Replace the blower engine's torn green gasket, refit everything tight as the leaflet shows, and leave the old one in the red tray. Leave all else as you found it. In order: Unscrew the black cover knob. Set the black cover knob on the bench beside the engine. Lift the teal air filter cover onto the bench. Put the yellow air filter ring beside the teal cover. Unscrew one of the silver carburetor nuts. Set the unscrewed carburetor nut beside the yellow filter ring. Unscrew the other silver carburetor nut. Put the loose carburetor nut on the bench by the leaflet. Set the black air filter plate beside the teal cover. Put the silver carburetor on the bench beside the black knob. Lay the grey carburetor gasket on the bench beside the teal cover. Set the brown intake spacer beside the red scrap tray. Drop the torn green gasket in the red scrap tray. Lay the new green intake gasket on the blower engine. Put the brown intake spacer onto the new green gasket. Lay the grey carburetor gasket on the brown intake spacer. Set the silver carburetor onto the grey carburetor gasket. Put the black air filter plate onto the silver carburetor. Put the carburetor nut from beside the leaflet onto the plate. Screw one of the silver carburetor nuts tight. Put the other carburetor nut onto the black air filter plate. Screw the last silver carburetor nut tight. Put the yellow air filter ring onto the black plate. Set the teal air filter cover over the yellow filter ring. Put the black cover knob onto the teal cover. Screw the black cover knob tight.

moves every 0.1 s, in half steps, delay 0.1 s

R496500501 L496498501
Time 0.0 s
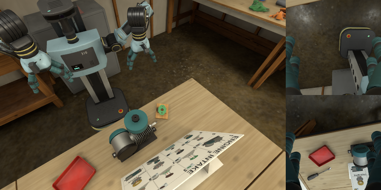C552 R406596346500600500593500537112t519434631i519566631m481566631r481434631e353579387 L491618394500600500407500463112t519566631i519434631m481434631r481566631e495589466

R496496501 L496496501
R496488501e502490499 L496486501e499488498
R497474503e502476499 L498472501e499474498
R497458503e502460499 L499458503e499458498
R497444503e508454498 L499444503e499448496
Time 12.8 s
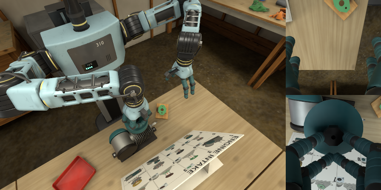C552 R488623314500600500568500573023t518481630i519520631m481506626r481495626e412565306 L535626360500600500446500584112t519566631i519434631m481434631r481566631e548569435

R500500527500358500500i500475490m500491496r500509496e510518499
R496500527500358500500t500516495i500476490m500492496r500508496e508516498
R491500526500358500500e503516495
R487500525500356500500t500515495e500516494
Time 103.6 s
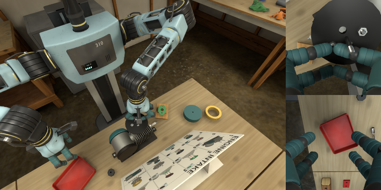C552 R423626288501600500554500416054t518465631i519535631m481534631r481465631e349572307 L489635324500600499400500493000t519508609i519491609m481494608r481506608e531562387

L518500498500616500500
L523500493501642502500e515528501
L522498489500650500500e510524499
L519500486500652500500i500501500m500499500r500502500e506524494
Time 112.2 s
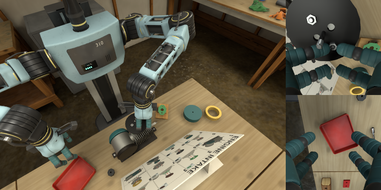C552 R424626288501600500554500416054t518465631i519535631m481534631r481465631e349572307 L494635319500600500516500599007t519511609i519488609m481489609r481512609e533571385

hold
hold
L499500503500502500500i500501500
hold
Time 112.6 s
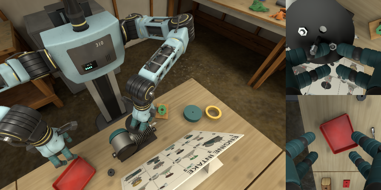C552 R424626288500600500554500416054t518465631i519535631m481534631r481465631e349572307 L494635318500600499550501587007t519511609i519488609m481489609r481512609e533572384

hold
L501498502t500495500i500505500m500505500r500495500
L501498504500492500500
L503498510500452500500t500495500i500505500m500505500r500495500
L504500518500404500500t500500499i500501500m500501500r500499500
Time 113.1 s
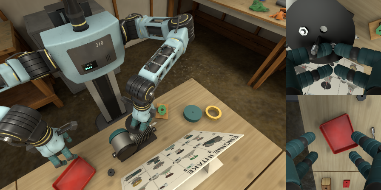C552 R424626288501600500554500416054t518465631i519535631m481534631r481465631e349572307 L494634318500600500548500588001t519508609i519491609m481492609r481508609e533573384

L503502524500368500500t500497497i500505496m500503497r500496496e504482511
L500502527500354500500t500496497i500507495m500505496r500495496
L496500527500350500500m500506496r500494496
L491500526500348500500t500495497e499478509
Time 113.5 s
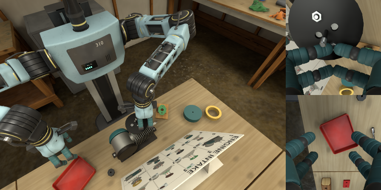C552 R423626288501600500554500416054t518465631i519535631m481534631r481465631e349572307 L494634321500600499469500595000t519508609i519491609m481494608r481506608e534569386

L486500523502348499500i500508495m500506496r500494496e494474506
L483500520502348499500t500494496i500509494e487472500
L480500515500348500500m500507495r500493495e487474498
L478500511500354500500i500510493e484476495
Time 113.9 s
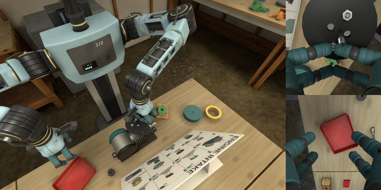C552 R423626288501600500554500416054t518465631i519535631m481534631r481465631e349572307 L492634324500600500412500548000t519508609i519491609m481494608r481506608e533566387

L483502507500394500500t500493495i500511492m500508494r500492494
hold
Li500512491m500509493r500491493
hold
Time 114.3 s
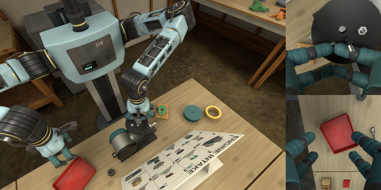C552 R423626288501600500554500416054t518465631i519535631m481534631r481465631e349572307 L489634324500600500400500494000t519508609i519491609m481495608r481506608e531563387

Lt500492494i500513490m500510492r500490492
L502502506500500500500
Lt500491493i500514489m500510491r500489491
hold
Lt500490493i500515488m500511490r500488490
Lt500495496i500508494m500506495r500494495
Lt500501500i500500499m500500501r500501500
L506502505500528500500t500502500i500498500m500498500r500502500
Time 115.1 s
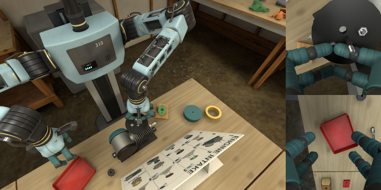C552 R423626288501600500554500416054t518465631i519535631m481534631r481465631e349572307 L489634324500600500400500492000t519508609i519491609m481495608r481505608e531563387

L512500505500574500500t500504500i500496500m500497500r500503500
L518500498500616500500m500497499e513524502
L521500493501642502500t500502500i500498500m500497499r500503499e513526500
L522500489500650500500m500497500r500503500e510526497
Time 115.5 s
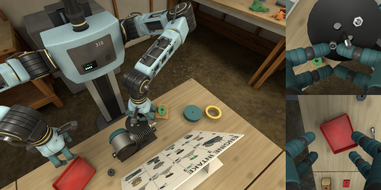C552 R424626288501600500554500416054t518465631i519535631m481534631r481465631e349572307 L491635324500600500406500533007t519512609i519488609m481492608r481508608e532565387

L519498486500652500500m500498501r500502501e506526494
L514498483500652500500e503526491
L508498481500652500500m500499501r500501501e500526487
L504500480500652500500e497526484
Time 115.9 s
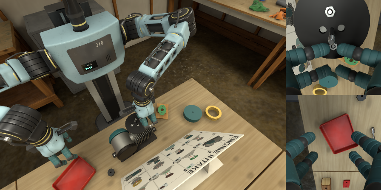C552 R424626288501600500554500416054t518465631i519535631m481534631r481465631e349572307 L494634322500600500463500593007t519512609i519488609m481489608r481511609e534569387

L500500479498652501500e491520480
L497500484500628500500
L497500490500582500500
hold
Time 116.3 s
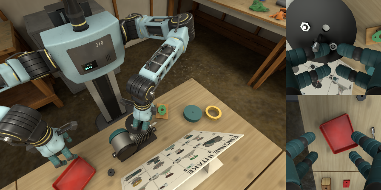C552 R424626288501600500554500416054t518465631i519535631m481534631r481465631e349572307 L494635318500600500541500591007t519512609i519488609m481489609r481511609e533572384

hold
hold
hold
L501498502498500501500t500495500i500505500m500505500r500495500
L501498504498492501500
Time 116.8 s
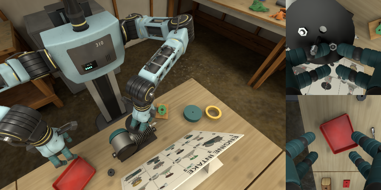C552 R424626288500600500554500416054t518465631i519535631m481534631r481465631e349572307 L494635318500600500550500587007t519512609i519488609m481489609r481511609e532573383

L503498510498452501500t500495500i500505500r500495500
L504500518500404500500t500501500i500501500m500501500r500499500
L503500524500368500500t500498498i500504497m500503497r500497497e507484515
L500502527500352500500t500496497i500506496m500505496r500495496e505478515
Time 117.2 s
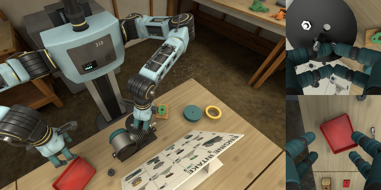C552 R424626288501600500554500416054t518465631i519535631m481534631r481465631e349572307 L494634319500600500521500598001t519508609i519491609m481493609r481507609e533572384

L496500527500350500500m500506496r500494496e502476514
L491500526500348500500t500495497i500507495e499476511
L486500523500348500500t500495497i500508495r500494496e494474506
L483500520500348500500i500509494m500506496e490474503
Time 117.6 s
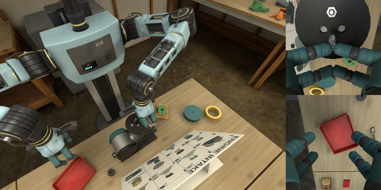C552 R423626288501600500554500416054t518465631i519535631m481534631r481465631e349572307 L493634323500600499441500580001t519508609i519491609m481494608r481506608e534569387

L480500515500348500500e487476498
L478500511501354502500t500494496m500507495r500493495e484476495
L483500507501394502500i500510493m500508494r500492494
hold
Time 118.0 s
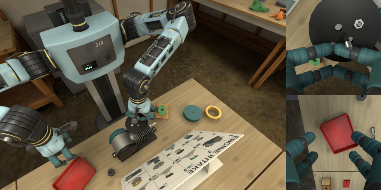C552 R423626288501600500554500416054t518465631i519535631m481534631r481465631e349572307 L490634324500600499400500509000t519508609i519491609m481494608r481506608e532564387

L497500505500478500500t500493495i500511492r500491493
Lt500492494i500512491m500509493
hold
Li500513490m500510492r500490492
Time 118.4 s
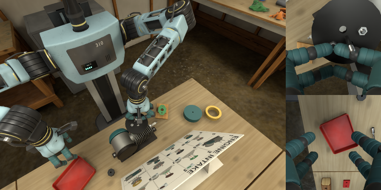C552 R423626288501600500554500416054t518465631i519535631m481534631r481465631e349572307 L489634324500600499400500492000t519508609i519491609m481495608r481505608e531563387

Lt500496497i500507495m500505496r500495496
L502500506500502500500t500501500i500499500m500499500r500500499
L506500505500528500500t500502500i500498500m500498500r500502500
L513500502500574500500t500504500i500496500m500497500r500503500
L518500498500616500500t500503500
L521500493500640500500i500499500m500497500r500503500e513526500
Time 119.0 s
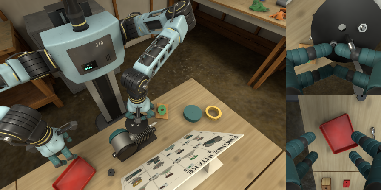C552 R424626288501600500554500416054t518465631i519535631m481534631r481465631e349572307 L490634325500600500400500506004t519510609i519490609m481492608r481507608e532564387

L522500489500650500500e510526497
L519500486500652500500m500498501r500502501e506526494
L514500483500654500500m500498501r500502501e503526491
L508498481498652501500e500526487
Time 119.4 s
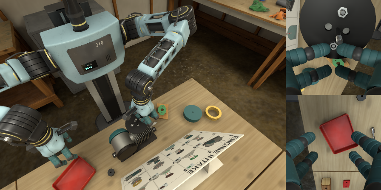C552 R424626288501600500554500416054t518465631i519535631m481534631r481465631e349572307 L493635323500600500436500577007t519512609i519489609m481490608r481510608e534568387

L504498480498652501500e495520485
L500498479498652501500e492520482
L497500484499628498500
L497500490499582498500
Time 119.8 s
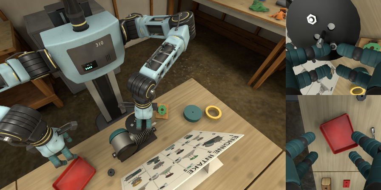C552 R424626288501600500554500416054t518465631i519535631m481534631r481465631e349572307 L494634319499600500516500599006t519512609i519489609m481489609r481511609e533572385

hold
hold
hold
hold
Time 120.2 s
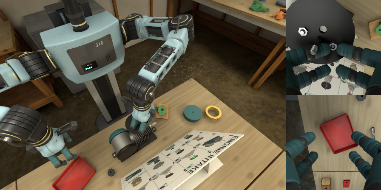C552 R424626288501600500554500416054t518465631i519535631m481534631r481465631e349572307 L494635318500600500550500587006t519512609i519489609m481489609r481511609e533573384

Lt500495500i500505500m500505500r500495500
L501498504500492500500
L502498508500458500500t500495500i500505500m500505500r500495500
L505500515500420500500t500500501i500501500
L504500520500392500500t500497498i500504497m500504497r500496497e506486513
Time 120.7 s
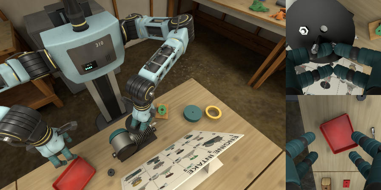C552 R423626288501600500554500416054t518465631i519535631m481534631r481465631e349572307 L494634318500600500545500589000t519508609i519491609m481493609r481507609e533573384

L501502523500378500500t500496497i500507495m500505496r500495496e504482513
L499502523500374500500t500495497m500505496r500494496e504480513
L495500523500372500500i500508495m500505496r500494496e502480512
L492500521500372500500t500495496i500508494m500506496e501484508
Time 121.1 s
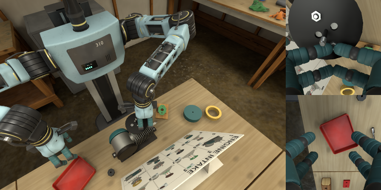C552 R424626288500600500554500416054t518465631i519535631m481534631r481465631e349572307 L494634321500600500483500598000t519508609i519491609m481494608r481506608e534570386

L490500520500372500500t500494496i500509494r500494495e495480506
L486500517500374500500i500510493m500507495r500493495e492480502
L484500516500374500500e490476501
L483500512500374500500t500493495i500511492m500508494r500492494
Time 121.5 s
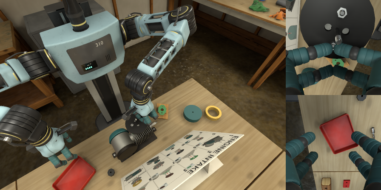C552 R423626288501600500554500416054t518465631i519535631m481534631r481465631e349572307 L492634323500600500422500562000t519508609i519491609m481494608r481505608e533567387

L482500508500380500500
L487500506501412502500t500492494i500512491m500509493r500491493
hold
L497500505500482500500i500513490m500510492r500490492
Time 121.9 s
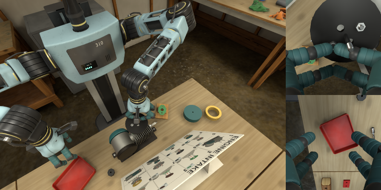C552 R423626288501600500554500416054t518465631i519535631m481534631r481465631e349572307 L489634324500600500400500501000t519508609i519491609m481495608r481505608e532564387

Lt500491493r500490491
Li500514489m500511491r500489491
hold
Lt500495497i500508495m500506496r500494496
Lt500501500i500500499m500499500r500500501
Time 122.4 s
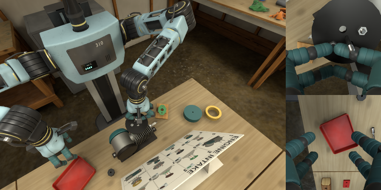C552 R423626288501600500554500416054t518465631i519535631m481534631r481465631e349572307 L489634324500600500400500493000t519508609i519491609m481495608r481505608e531563387

L506500505500528500500t500502500i500498500m500498500r500502500
L512500505500574500500t500504500i500496500m500496500r500504500e506512500
L518500498500616500500r500503499e511520503
L523500493500640500500i500498500m500497500r500503500e513526500
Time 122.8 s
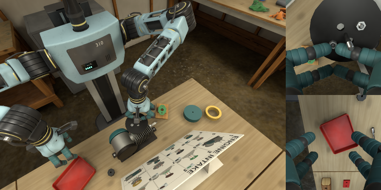C552 R424626288501600500554500416054t518465631i519535631m481534631r481465631e349572307 L490634325500600500401500515005t519510609i519489609m481492608r481508609e532564387

L522500489500648500500r500503500e512528498
L519500486500652500500e506526494
L514500483500652500500e503526491
L508500481500654500500m500499501e498524486
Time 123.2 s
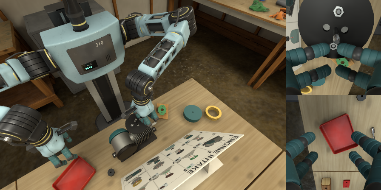C552 R424626288501600500554500416054t518465631i519535631m481534631r481465631e349572307 L493634323500600500444500583008t519512609i519488609m481489608r481511609e534568387

L504498480500652500500e495522483
L500498479500652500500e492522482
L497498484500626500500e493518483
L497500490498582501500
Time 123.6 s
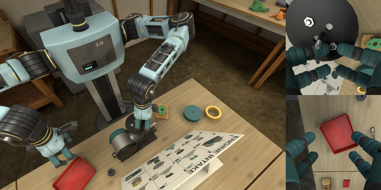C552 R424626288501600500554500416054t518465631i519535631m481534631r481465631e349572307 L494634319500600500526500596008t519512609i519488609m481489609r481511609e533571385

hold
hold
hold
hold
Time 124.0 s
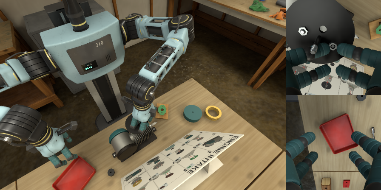C552 R424626288500600500554500416054t518465631i519535631m481534631r481465631e349572307 L494634318500600500550501587008t519512609i519488609m481489609r481511609e533573384

Lt500495500i500505500m500505500r500495501
L501498502502498499500
Lt500495500i500505500m500505500r500495500
L501500504500490500500t500499499i500501499m500501499r500499499
L501500510500452500500t500498497i500504496m500503496r500497496
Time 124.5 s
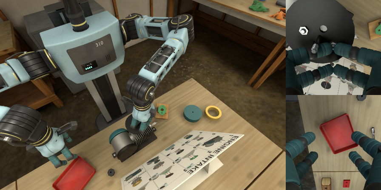C552 R424626288501600500554500416054t518465631i519535631m481534631r481465631e349572307 L494634318500600500549500587001t519508610i519491610m481493610r481507610e533573383

L504502518499406498500t500496497i500506496m500505496r500495496e506490511
L503500524499370498500t500495497i500507496m500506496r500494496e504480513
L500500527499354498500e505478515
L494500527500348500500i500508495m500506497r500494497e502478514
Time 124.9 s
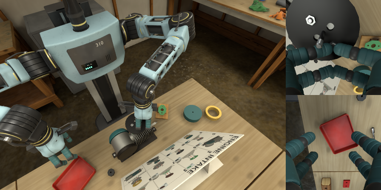C552 R424626288500600500554500416054t518465631i519535631m481534631r481465631e349572307 L494634320500600500500500600000t519508609i519491609m481494608r481506608e533571385

L489500525500348500500t500494496m500506496r500494496e499478511
L486500521500348500500i500509494m500507495r500493495e495478506
L483500518500348500500e492476502
L480500515500348500500t500493495i500510492m500508494r500492494e487476498
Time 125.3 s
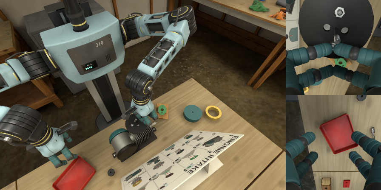C552 R424626288501600500554500416054t518465631i519535631m481534631r481465631e349572307 L492634323500600500425500566000t519508609i519491609m481495608r481506608e533568387

L478500511500356500500e484476495
L485500507500396500500i500512492m500509493r500491493
L491500505500442500500
Lt500492494i500513490m500510492r500490492
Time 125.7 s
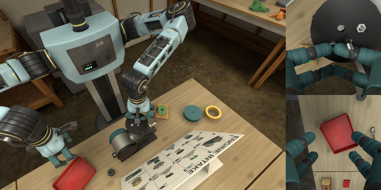C552 R423626288501600500554500416054t518465631i519535631m481534631r481465631e349572307 L489634324500600500400500498000t519508609i519491609m481495608r481505608e531563387

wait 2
Lt500491493i500514489m500511491r500489491
Lt500495497i500508495m500506496r500494496
Lt500501500i500500499m500499500r500501500
L506502505500528500500t500502500i500498500m500498500r500502500
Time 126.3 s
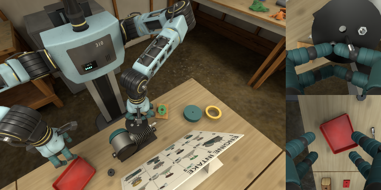C552 R424626288501600500554500416054t518465631i519535631m481534631r481465631e349572307 L489634324500600500400500493000t519508609i519491609m481495608r481506608e531563387

L513502502500574500500t500504500i500496500m500496500r500504500
L518500498501616502500e513524502
L523500495501640502500e513526500
L520498490501648502500i500499500m500498500r500502500e510524499
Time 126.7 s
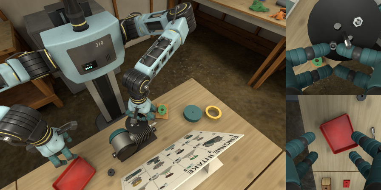C552 R424626288501600500554500416054t518465631i519535631m481534631r481465631e349572307 L491634324500600500406500534007t519511609i519488609m481491608r481509608e532565387

L519500486500652500500i500501500m500498500e506526494
L514500483498652501500i500501500e503526489
L510500480498654501500e501524489
L504500480498652501500m500499501e495520485
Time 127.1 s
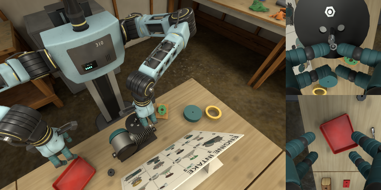C552 R424626288501600500554500416054t518465631i519535631m481534631r481465631e349572307 L494634322500600500463500593007t519512609i519488609m481489608r481511608e534569387

L500498479500652500500r500501501
L497498484500626500500
L497498490500582500500
hold
